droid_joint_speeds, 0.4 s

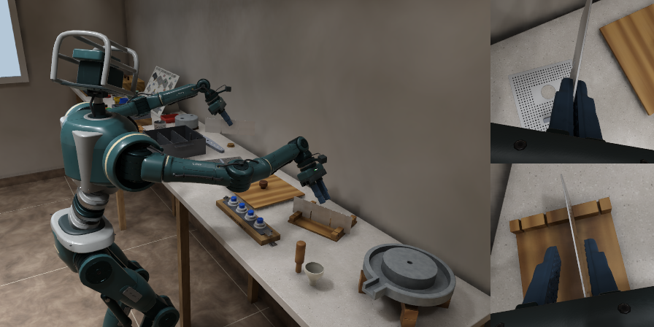R joints 80 36 -70 50 -143 93 85, 636 -480 111, 15 -59 -80, -97 -24 -1, 27. L joints 89 30 -68 62 -92 73 -14, 673 152 219, 43 -43 -80, -70 -71 0, 2. Torso joints 375. Base. Camera -389 -1299 777, 58 72 -39, 79 -61 4

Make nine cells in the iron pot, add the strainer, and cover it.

[-0.16, -0.02, -0.02, -0.03, -0.02, -0.15, 0.10, 0.76, 0.00, 0.00, 0.00, 0.01, 0.00, 0.00, 0.00, 1.00, 0.000, 0.000, 0.000, 0.000]
